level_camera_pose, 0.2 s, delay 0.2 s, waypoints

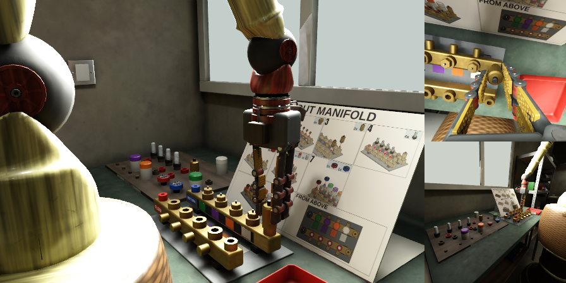R 99 263 591, 0 100 0, 71 0 -70, 29. Base. Camera 1215, -1 22 97, 100 3 0
R525566398500600500571500430029 B500500500

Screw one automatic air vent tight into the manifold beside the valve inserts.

R525566398500600500583500444036 B500501500
